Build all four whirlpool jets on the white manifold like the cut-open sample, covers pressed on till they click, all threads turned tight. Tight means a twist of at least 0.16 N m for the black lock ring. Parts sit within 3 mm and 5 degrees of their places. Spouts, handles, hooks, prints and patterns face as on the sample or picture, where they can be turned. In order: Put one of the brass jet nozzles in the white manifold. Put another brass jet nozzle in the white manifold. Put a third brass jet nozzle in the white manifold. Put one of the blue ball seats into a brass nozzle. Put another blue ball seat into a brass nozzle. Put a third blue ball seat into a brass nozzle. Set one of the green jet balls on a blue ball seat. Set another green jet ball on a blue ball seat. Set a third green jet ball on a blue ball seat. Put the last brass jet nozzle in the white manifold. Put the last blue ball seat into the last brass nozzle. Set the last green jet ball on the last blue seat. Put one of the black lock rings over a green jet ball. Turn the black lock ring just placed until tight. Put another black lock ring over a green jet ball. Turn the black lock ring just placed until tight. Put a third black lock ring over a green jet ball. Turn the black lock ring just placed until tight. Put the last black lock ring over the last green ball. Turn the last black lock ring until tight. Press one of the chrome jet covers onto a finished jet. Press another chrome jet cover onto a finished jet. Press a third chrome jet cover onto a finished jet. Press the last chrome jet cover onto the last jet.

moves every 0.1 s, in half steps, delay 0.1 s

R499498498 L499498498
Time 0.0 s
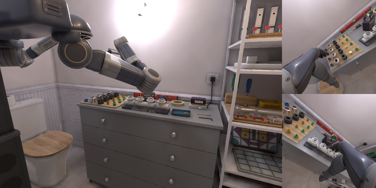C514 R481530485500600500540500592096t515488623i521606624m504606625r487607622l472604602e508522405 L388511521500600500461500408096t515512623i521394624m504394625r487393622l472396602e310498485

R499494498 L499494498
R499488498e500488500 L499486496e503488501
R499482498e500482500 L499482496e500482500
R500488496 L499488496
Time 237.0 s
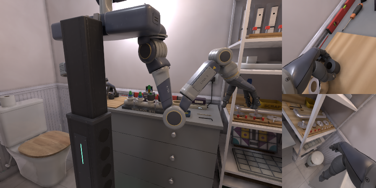C514 R606549402500600500600500503096t515488623i521606624m504606625r487607622l472604602e535559393 L426584590500600500425500434047t515486625i524424626m506424626r490460566l478461559e365517510

L506472490502492499500t501484498i499508499m500509498r500500497l501499497e488474499
L522454478502486499500r500500497
L540442460500482500500l501499498
L553438446500480500500r500500497l500500498
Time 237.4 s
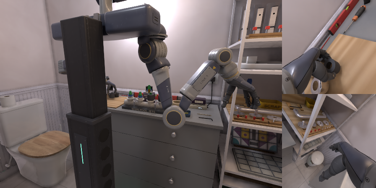C514 R606549402500600500600500503096t515488623i521606624m504606625r487607622l472604602e535559393 L428579588500600500430500429045t515485625i524425625m506425625r490460562l479460555e363511510

L563442439500478500500
L568446434499478498500m500508498r500499497l500500498e505470515
L571450432499480498500
L571454432497480499500
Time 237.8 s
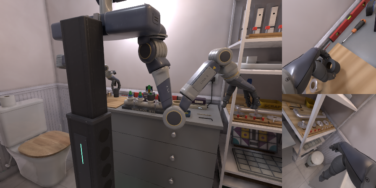C514 R606549402500600500600500503096t515488623i521606624m504606625r487607622l472604602e535559393 L442566575500600501442501419045t515485625i524425625m506425625r490460559l479460553e361502511

L571456432497478499500r500499498l500499499
L572460430500480500500e545498549
L574462429500480500500e559492560
L574464429500478500500r500499499l500499499e576492567
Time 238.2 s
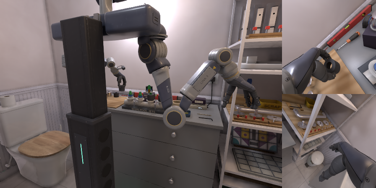C514 R606549402500600500600500503096t515488623i521606624m504606625r487607622l472604602e535559393 L458556560500600501455500411045t515485625i524425625m506425625r490458557l478459551e368502519

L574468429497480499500e596496566
L574470429497480499500e612498562
L573474427500480500500e627494556
L574478424500480500500e642496545
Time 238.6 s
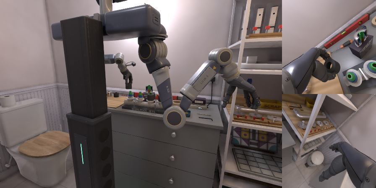C514 R606549402500600500600500503096t515488623i521606624m504606625r487607622l472604602e535559393 L477548543500600500471500404045t515485625i524425625m506425625r490458556l478458551e396500537

L575484426498480501500e642484533
L570496431498480501500e641454518
L560506438500480500500e624440506
L539514458500484500500e588454496
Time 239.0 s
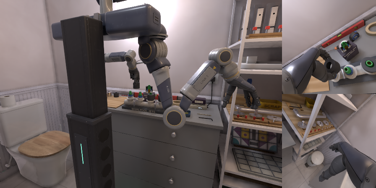C514 R606549402500600500600500503096t515488623i521606624m504606625r487607622l472604602e535559393 L493546527499600500486500401045t515485625i524425625m506425625r490458556l478458551e426492541

L517518480500488500500e550474493
L502512495499492498500e517488498
Re500498500 Le504496498
hold
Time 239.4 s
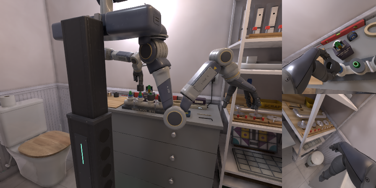C514 R607549402499600500600501503096t515488623i521606624m504606625r487607622l472604602e535558393 L497549523500600500495500400045t515485625i524425625m506425625r490458556l478458550e433489540

hold
hold
hold
Le498512501
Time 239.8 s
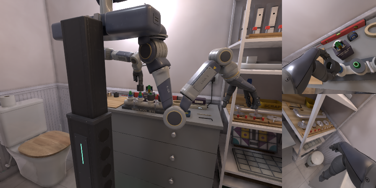C514 R606549402499600500600501503096t515488623i521606624m504606625r487607622l472604602e535558393 L497549523500600500495500400045t515485625i524425625m506425625r490458556l478458550e433488540

L497500499e496524502
L497500499e499540498
L497502499e496540500
L497514499e496526500
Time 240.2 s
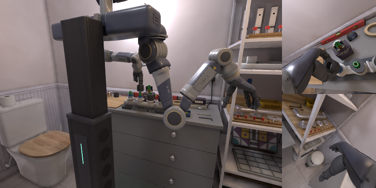C514 R606549402500600500600500503096t515488623i521606624m504606625r487607622l472604602e535558393 L497549523500600500494500400045t515485625i524425625m506425625r490458556l478458550e432496540

L496530500
L496538500
L497540499
L497536499
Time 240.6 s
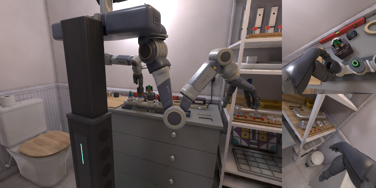C514 R606549402499600500600501503096t515488623i521606624m504606625r487607622l472604602e535559393 L497555523500600500495500400045t515485625i524425625m506425625r490458556l478458551e432499540

L497530499
L497524499
L497518499
L497512499
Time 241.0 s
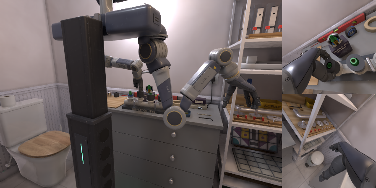C514 R606549402499600500600501503096t515488623i521606624m504606625r487607622l472604602e535559393 L497563523500600500494500400045t515485625i524425625m506425625r490458556l478458551e432504540

L497510499500502500500
L496506497500512500500e490492503
L499502498500528500500
L499502498500550500500e455472509
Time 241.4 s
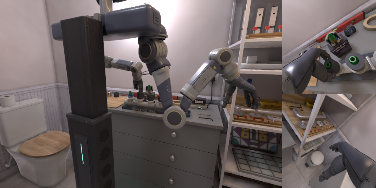C514 R606549402500600500600500503096t515488623i521606624m504606625r487607622l472604602e535558393 L497564523500600500491500400045t515485625i524425625m506425625r490458556l478458551e431503540

L499502498499568498500
L499502498500588500500e406460505
L499502498500602500500e400446497
L496502497500604500500e414432490
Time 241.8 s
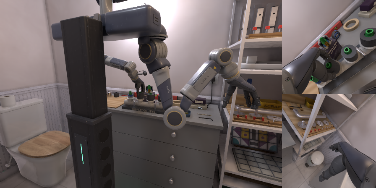C514 R606549402500600500600500503096t515488623i521606624m504606625r487607622l472604602e535558393 L497564523499600500436500423045t515485625i524425625m506425625r490458556l478458550e411493541

L496502497500598500500
L496502497499576498500
L496502497499550498500e504436491
L496502497499538498500
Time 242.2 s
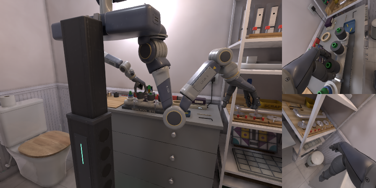C514 R606549402499600500600501503096t515488623i521606624m504606625r487607622l472604602e535559393 L497564523499600500404500472045t516485625i524425625m506425625r490458556l478458551e404481539

L496502497500536500500e527444491
L497502499500536500500e515470495
L498502501500536500500e488524504
L497502499500542500500e458584510
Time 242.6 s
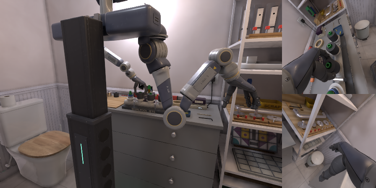C514 R606549402499600500600501503096t515488623i521606624m504606625r487607622l472604602e535559393 L498564523500600500400500503045t516485625i524425625m506425625r490458556l478458550e407472538

L497502499500550500500t499484497e457616508
L497502499499552498500e471618501
L497502499499554498500e492604497
L497502499500572500500e523602497
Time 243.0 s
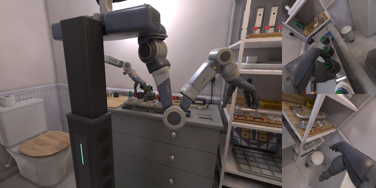C514 R606549402500600500600500503096t515488623i521606624m504606625r487607622l472604602e535558393 L498564523500600500408500538045t516485624i524425625m506425625r490458556l478458550e400496539

L497502499501594502500
L497502499500606500500
L497502499500606500500e599506510
L497502499500590500500
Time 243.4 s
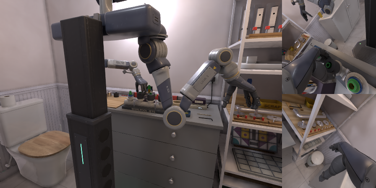C514 R606549402500600500600500503096t515488623i521606624m504606625r487607622l472604602e535558393 L498564523500600500454500589045t516484624i524424625m506425625r490458556l478458550e416505540

L498502501500568500500
L498500501500538500500t498485498i499508499
L498500501500514500500
hold
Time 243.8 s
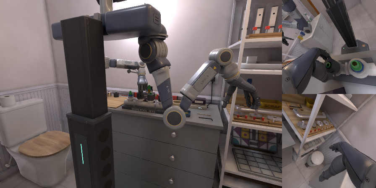C514 R606549402499600500600501503096t515488623i521606624m504606625r487607622l472604602e535558393 L498564523500600499494501600045t516484624i524424625m506425625r490458556l478458550e425505540

hold
L498502501502498499500t499488498i499507499m500507498e501492502
L498502501502496499500t500496500i500503500m500503500
Lt500501500i500499500m500499500
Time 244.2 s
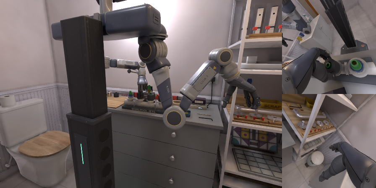C514 R606549402500600500600500503096t515488623i521606624m504606625r487607622l472604602e535558393 L497564523500600499494501600045t515484624i524424625m506425625r490458556l478458550e425504540

L498502501500498500500t500502500i500498500m500498500
L498502501500492500500t500503500i500497500m500497500
L498500501500484500500t500504500i500496500m500496500
L497498499500464500500i499494500m500494500r500502503l500501501
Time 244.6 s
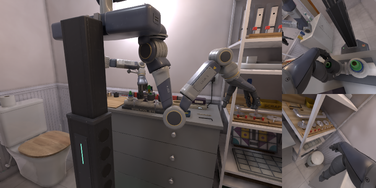C514 R606549402499600500600501503096t515488623i521606624m504606625r487607622l472604602e535558393 L498565523500600500489500599051t515487624i524421626m506421626r490458556l478458550e423505540

L496498497500440500500r500502506l501502505e441504499
L496498497502418499500i500498500m500498500r500501505l500502504
L496498500502402499500r500500503l501501506e410494490
L497496499499402498500r500500502
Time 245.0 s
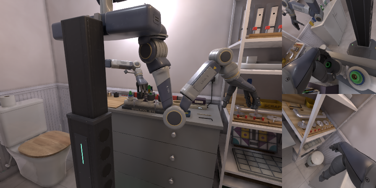C514 R606549402499600500600501503096t515488623i521606624m504606625r487607622l472604602e535558393 L498565523500600501441499581059t515490624i524416626m506417626r490459561l478460555e407505539

L499498498499408498500r500500502l501500504e441448494
L499498498500424500500r500500502l500500502e472410503
L499498498500446500500r500500502e500406504
L501500497499460498500r500500502e519414502
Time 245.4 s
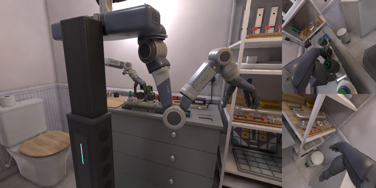C514 R606549402500600500600500503096t515488623i521606624m504606625r487607622l472604602e535559393 L497565523499600500406499535059t515490624i524416626m506417626r490459564l479461559e399494538

L499500498499464498500
L497498499500464500500r500500501e536420495
L497498499500464500500e542424494
L497500495498462501500
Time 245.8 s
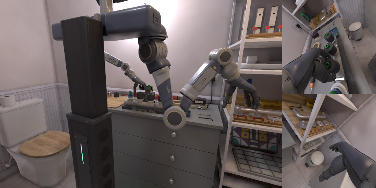C514 R606549402500600500600500503096t515488623i521606624m504606625r487607622l472604602e535558393 L497565523499600501400499503059t515490624i524416626m506417626r490460565l479461559e407471538

L497500495498456501500
L500498500501450497500
L499498503501448497500e493566508
L499498503500440500500
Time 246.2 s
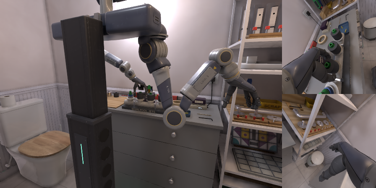C514 R606549402499600500600501503096t515488623i521606624m504606625r487607622l472604602e535558393 L497565523499600500403499474059t515490624i524416626m506417626r490460566l479461559e405479539

L500498500500418500500e542570512
L500500500500400500500
L499500498500392500500e607560504
L499498498501400502500
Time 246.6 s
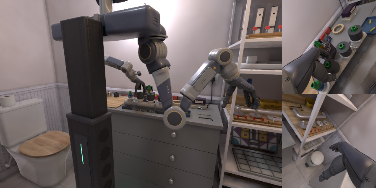C514 R606549402500600500600500503096t515488623i521606624m504606625r487607622l472604602e536559393 L497565523501600499444500417059t515490624i524416626m506417626r490460566l479461559e419497541

L498500496501420502500
L496502497501444502500
L496500497501472502500
hold
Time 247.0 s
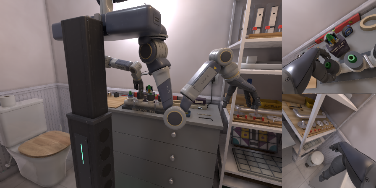C514 R607549402499600500600501503096t515488623i521606624m504606625r487607622l472604602e535559393 L498565523500600500494500400059t515490624i524416626m506417626r490460566l479461559e432504539

hold
hold
L497500499500504500500t500495500i500505500m500505500e498492501
L497500499500506500500e496490502
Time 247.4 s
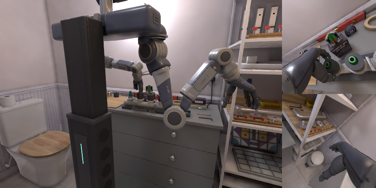C514 R606549402500600500600500503096t515488623i521606624m504606625r487607622l472604602e535558393 L497565523500600500494500400058t515490624i524416626m506417626r490460566l479461559e432504539

Lt500495500i500505500m500505500
L497500499500502500500t500496500i500505500m500506500
L497500499500506500500t500501500i500505500m500506500
L496500500500514500500i500506500m500500499
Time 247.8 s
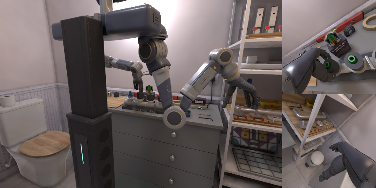C514 R606549402499600500600501503096t515488623i521606624m504606625r487607622l472604602e535558393 L498565523500600500491500400048t515486624i524423626m506423626r490460566l479461559e431503540

L497500499500536500500t500496500i500501500m500502499
L498498496500560500500t500488499i499503499m500504499r500500498l500500498e440470510
L496498497499584498500t501483498i499505499m500507499r500500497e411454507
L497498499499600498500t500485498i499507499l501500497
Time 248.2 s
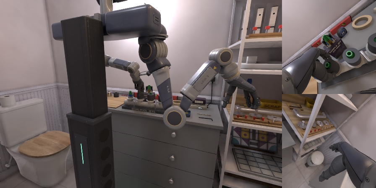C514 R606549402499600500600501503096t515488623i521606624m504606625r487607622l472604602e535558393 L498565523499600500457500409046t515485624i524424626m506424625r490460564l478461558e419497541

L497498499500604500500t500485498i499508499m500508498r500500497e406438492
L497500499500600500500r500500497l501499498
L497498499499576498500l500500498e470424489
L497498499499548498500r500500497l500500498
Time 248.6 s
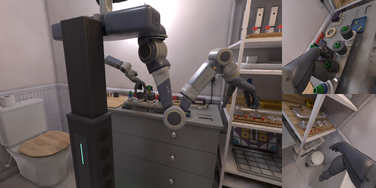C514 R606549402500600500600500503096t515488623i521606624m504606625r487607622l472604602e535558393 L497565523499600500407499463045t516484624i524424626m506424625r491460561l479460555e405482539

L497500499499536498500
L497500499497534499500r499499497l500499498
L497498499500534500500e527446491
L498498501500532500500e509476495
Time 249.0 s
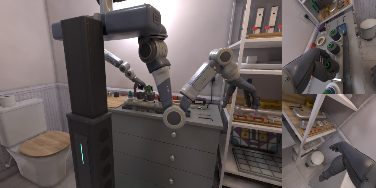C514 R606549402499600500600501503096t515488623i521606624m504606625r487607622l472604602e535558393 L497565523500600500400500492045t516484624i524424626m506424625r490459558l479460553e408470538

L499500503500536500500t499485497r500499499l500499498e480532505
L498500501502542499500e458584510
L498498501502544499500e454606507
L498498501500544500500t497485498i500508499r500499499e471606504
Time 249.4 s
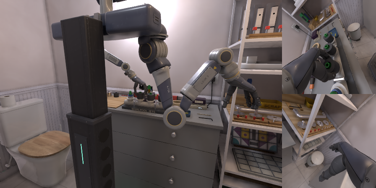C514 R606549402500600500600500503096t515488623i521606624m504606625r487607622l472604602e535559393 L497565523500600500402500520045t516484624i524424626m506424625r490458557l478458551e402483539

L498498501500546500500e486594498
L498498501500564500500e514600497
L498500501501588502500
L496500502500604500500
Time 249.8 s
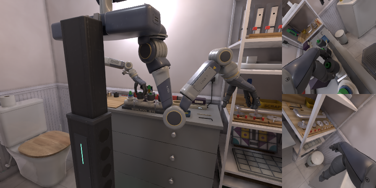C514 R606549402500600500600500503096t515488623i521606624m504606625r487607622l472604602e535559393 L497565523500600500420500560045t516484624i525424626m506424625r490457556l478458551e405503539

L499500503500608500500e599516510
L499498503500594500500
L498498501501574502500e575490502
L498498501501546502500
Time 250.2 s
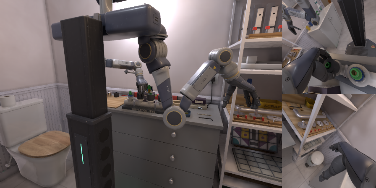C514 R606549402500600500600500503096t515488623i521606624m504606625r487607622l472604602e535558393 L497565523501600499481501598045t515484624i525424626m506424625r490457556l478458551e423504540

hold
hold
L498498501502498499500t498487498i499508499
L500498500502496499500t499494499i499503499m500503499
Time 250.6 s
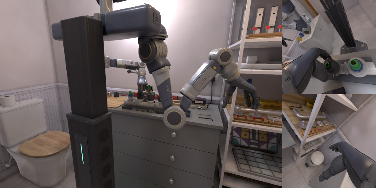C514 R606549402500600500600500503096t515488623i521606624m504606625r487607622l472604602e535558393 L497565523500600499495501600045t515484624i525424626m506424625r490457556l478458551e425504540

L500498500501496502500t500501500i500499500m500499500
L500498500501496502500t500502500i500498500m500498500
L498498501500492500500t500503500i500497500m500497500
L497500499500486500500t500504500i500497500m500496500
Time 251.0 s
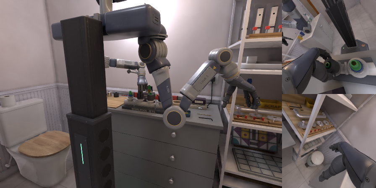C514 R606549402500600500600500503096t515488623i521606624m504606625r487607622l472604602e535558393 L498565523500600500491500600049t515486624i525421626m506422626r490457556l478458551e424504540

L497500499501464502500t500504500i499494500m500495500r500502502l500501501e469504500
L495500498501440502500i499496500r500502506l501502506
L493500499500418500500r500500505l500501504e419502494
L496498500499402498500r500500503l500501503
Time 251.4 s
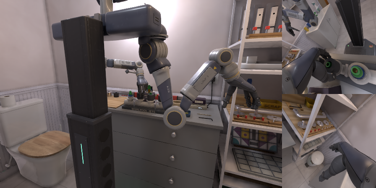C514 R607549402499600500600501503096t515488623i521606624m504606625r487607622l472604602e535559393 L498565523499600500465500594058t515490624i524416626m506417626r490459558l478460553e417505540

L497498499502400499500i500501500r500500502l500500502e420478489
L499498498502404499500r500500502e444438495
L501498497499424498500r500500502e474410502
L501498497499452498500r500500502l500500502e502412504
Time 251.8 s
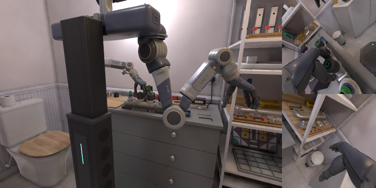C514 R606548402500600500600500503096t515488623i521606624m504606625r487607622l472604602e535558393 L497565523499600501411499545059t515490624i524417626m506416626r490459562l478460557e400498538

L499498498499466498500r500500502e516422501
L499498498499468498500r500500502e526424498
L497500499500468500500l501500501
L497500499500468500500r500501501e547422492
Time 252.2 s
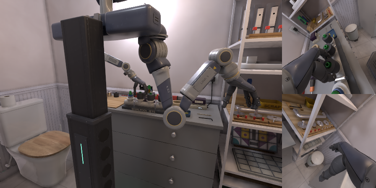C514 R606549402499600500600501503096t515488623i521606624m504606625r487607622l472604602e535559393 L497565523500600500401500515059t515490624i524417626m506416626r490459565l478460558e403479539

L498498496500468500500
L499498494498462501500
L498500496498454501500
L497498504501450497500
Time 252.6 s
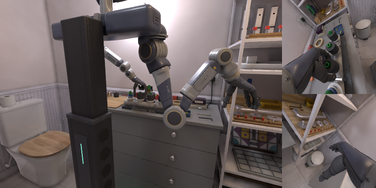C514 R607549402499600500600501503096t515488623i521606624m504606625r487607622l472604602e535559393 L497565522499600500401499485059t515490624i524417626m506416626r490460566l479460559e407474538

L497498504501450497500e491562509
L500498500500438500500
L502500499501414502500e552572514
L502500499500398500500e588566509
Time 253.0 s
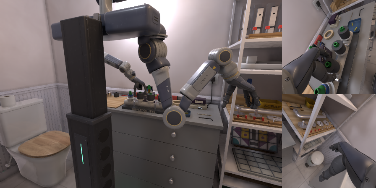C514 R606549402500600500600500503096t515488623i521606624m504606625r487607622l472604602e535559393 L497565523500600499418499443059t515490624i524417626m506416626r490460566l479460559e410490541

L499498498500392500500
L497500499501404502500e600554494
L496502497501424502500
L496500497501450502500e554522491
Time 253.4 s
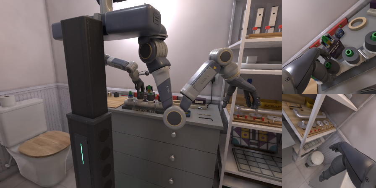C514 R607549402499600500600501503096t515488623i521606624m504606625r487607622l472604602e535558393 L498565523501600500479500402059t515490624i524417626m506416626r490460566l479460559e429502540

L496500497501478502500
hold
hold
hold
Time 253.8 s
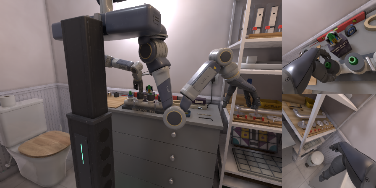C514 R606549402499600500600501503096t515488623i521606624m504606625r487607622l472604602e535558393 L497565523500600500495500400059t515490624i524417626m506416626r490460566l479460559e433502540

Le491534496
Le483568488
Le482578482
Le486576476
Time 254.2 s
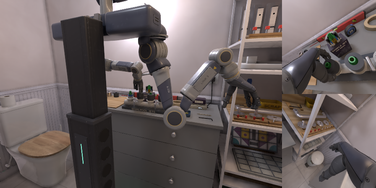C514 R606549402499600500600501503096t515488623i521606624m504606625r487607622l472604602e535559393 L497565523500600500495500400059t515490624i524417626m506416626r490460566l479460559e430514537

Le487574471
Le490570467
Le494566465
Le496564462
